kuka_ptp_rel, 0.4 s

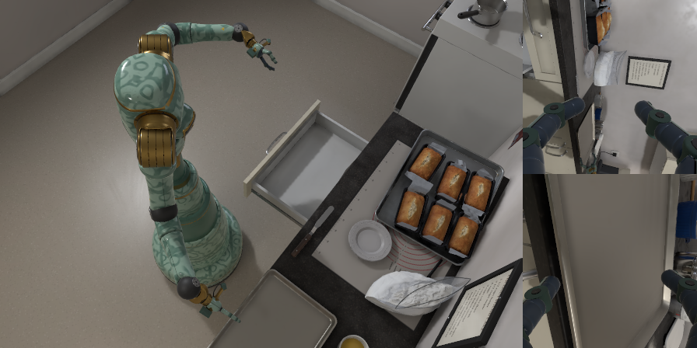R joints -7 7 74 89 47 -55 -44, 171 -546 954, 65 -45 -62, 44 -44 78, 63, tips 0 -37 96, 0 37 97. L joints -4 56 3 102 -55 45 -72, 397 248 1151, 62 -76 -21, 13 -17 98, 31, tips 0 21 96, 0 -21 97. Torso joints 570. Camera 207 -756 2271, 7 46 -89, 99 -12 2

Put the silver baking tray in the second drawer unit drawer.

R: PTP_REL {A1 2.04, A2 0.89, A3 0.44, A4 -13.64, A5 6.99, A6 7.80, A7 -13.23}
R: GRIP(61.1)
L: PTP_REL {A1 -0.08, A2 -0.02, A3 0.05, A4 0.02, A5 0.01, A6 0.00, A7 -0.04}
L: GRIP(31.1)
